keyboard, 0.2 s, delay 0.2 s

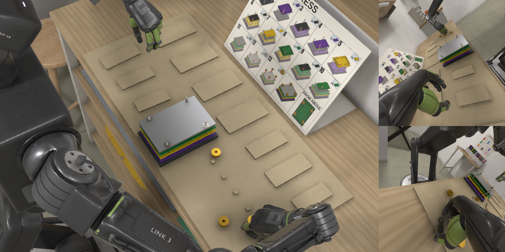R 174 1189 499, -1 100 0, -88 -1 48, 12, tips 17 28 106, 17 66 108, 6 44 74, -10 41 66, -21 39 60. L -134 1062 1060, 0 100 0, -72 0 70, 30, tips 15 -25 125, 24 -69 126, 6 -70 126, -10 -40 66, -21 -39 60. Base. Camera 1191, 0 81 58, 100 0 0

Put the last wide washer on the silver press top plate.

R> x7 thumb 1 5 0 index 1 -5 -1 L> x1
